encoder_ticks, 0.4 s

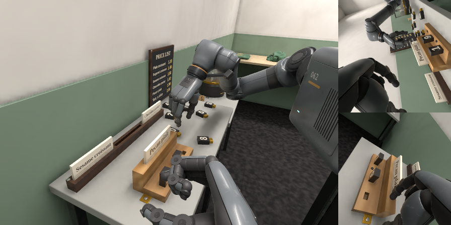R joints 36 43 -30 135 56 -91 14, 471 -58 119, 4 -9 -100, 57 82 -5, 27, tips 17 17 124, 26 76 125, 6 44 74, -13 40 67. L joints -49 78 27 124 -3 37 7, 471 304 189, 92 -24 -31, 16 95 -26, 27, tips 17 -16 124, 26 -77 125, 6 -44 75, -13 -41 66. Torso joints 603. Camera 438 497 412, 13 -89 -45, -98 -17 5
2455,2536,1711,3583,2688,1015,2208,27,17,17,124,26,76,125,6,44,74,-13,40,67,1491,2933,2359,3457,2009,2464,2132,27,17,-16,124,26,-77,125,6,-44,75,-13,-41,66,603

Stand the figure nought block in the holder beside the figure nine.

2364,2548,1839,3430,2865,1059,2094,27,17,16,124,27,76,125,6,44,74,-13,40,67,1491,2933,2359,3456,2009,2464,2132,27,16,-16,124,26,-77,124,6,-43,75,-13,-41,66,603
